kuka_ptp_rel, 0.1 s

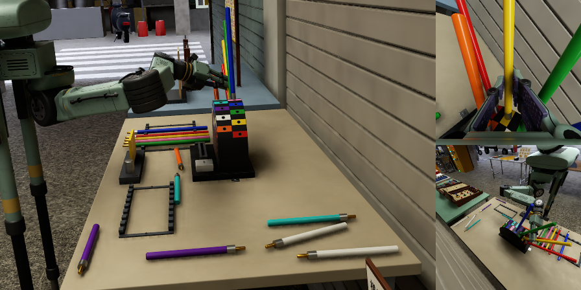R joints 44 100 -80 133 -143 71 38, 754 220 1023, 87 33 -37, 49 -58 64, 14. Torso joints 619. Base. Camera 588 -1486 1351, 7 95 -30, 100 -9 -4

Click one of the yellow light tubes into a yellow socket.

PTP_REL {A1 0.28, A2 -0.15, A3 -0.08, A4 0.05, A5 -0.04, A6 -0.29, A7 -0.15}
GRIP(25.6)
